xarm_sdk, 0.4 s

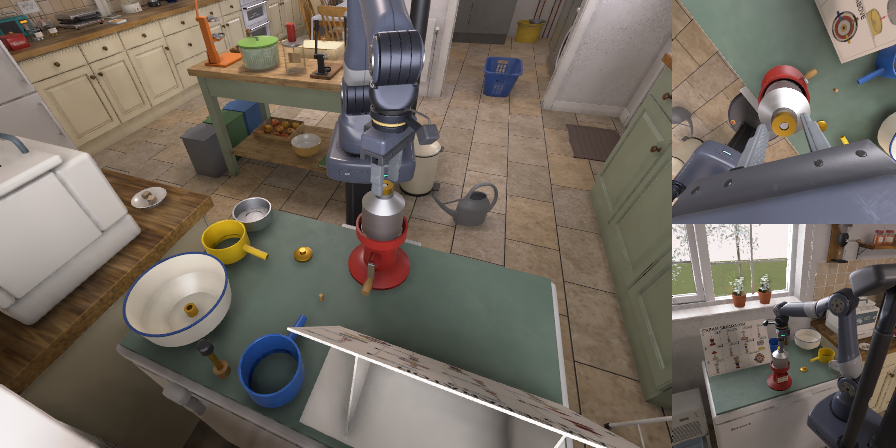R 484 76 275, 0 -1 -100, 85 -53 0, 48. Base. Camera 991 58 645, -71 -12 -69, -12 99 -5
arm.set_servo_cartesian([483.7, 76.3, 275.0, -179.9, 0.4, 58.3])
arm.set_gripper_position(369)
base.move(0.0, 0.0, 0.0)

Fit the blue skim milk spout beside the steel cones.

arm.set_servo_cartesian([496.5, 65.2, 297.4, -179.9, 2.5, 66.8])
